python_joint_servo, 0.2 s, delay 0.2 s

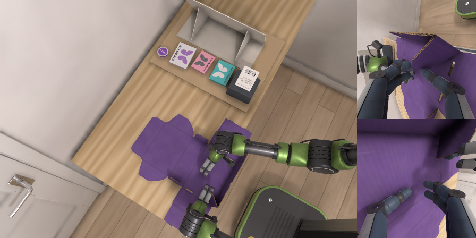R joints -17 21 61 -2 -82 -65, 572 9 826, 9 61 -79, 10 78 61, 24, tips 0 -19 143, 12 23 147, -12 23 147. L joints 3 10 75 17 -86 -94, 523 94 862, 1 -84 -54, 0 54 -84, 20, tips 0 19 144, 12 -19 146, -12 -18 145. Torso joints 725. Base. Camera 556 267 2144, 17 -29 -94, -86 -50 0
right.servo_j([-0.303, 0.365, 1.064, -0.041, -1.437, -1.128])
right.gripper.move(0.024)
right.move_thumb(0.000, -0.019, 0.143)
right.move_index(0.012, 0.023, 0.147)
right.move_middle(-0.012, 0.023, 0.147)
left.servo_j([0.052, 0.181, 1.314, 0.300, -1.509, -1.634])
left.gripper.move(0.020)
left.move_thumb(0.000, 0.019, 0.144)
left.move_index(0.012, -0.019, 0.146)
left.move_middle(-0.012, -0.018, 0.145)
torso.move(0.725)
base.move(0.000, 0.000, 0.000)

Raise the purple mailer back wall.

right.servo_j([-0.303, 0.370, 1.009, -0.034, -1.395, -1.127])
right.gripper.move(0.062)
right.move_thumb(0.000, -0.057, 0.147)
left.servo_j([0.176, 0.125, 1.478, 0.292, -1.574, -1.458])
left.gripper.move(0.029)
left.move_thumb(0.000, 0.023, 0.146)
left.move_index(0.012, -0.022, 0.147)
left.move_middle(-0.012, -0.022, 0.147)
torso.move(0.724)
